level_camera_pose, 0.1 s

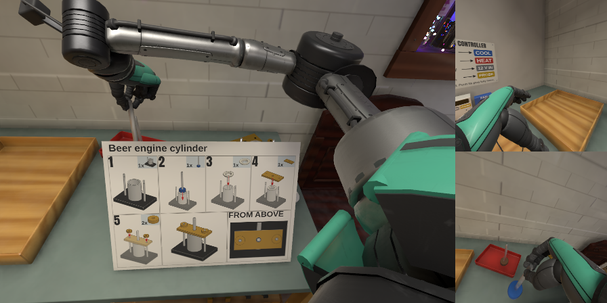R -203 247 432, -30 94 18, 34 -7 94, 2, tips 15 37 124, 24 52 125, 5 56 126, -11 43 56, -22 42 51. L -479 351 84, -9 67 73, 87 41 -27, 96, tips 15 12 123, 21 -106 124, 4 -106 125, -13 -107 122, -28 -104 102. Base. Head -41 37. Camera 554, 4 66 75, 100 -6 0
R449562358470594518534493594002t500500500i500500500m500500500r500500500l500500500 L380588271491567573587541473096t500500500i500500500m500500500r500500500l500500500 B500500500 E500500

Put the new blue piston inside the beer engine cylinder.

R462561362472594519540493592000t499514495i498496498m500491496l501499501
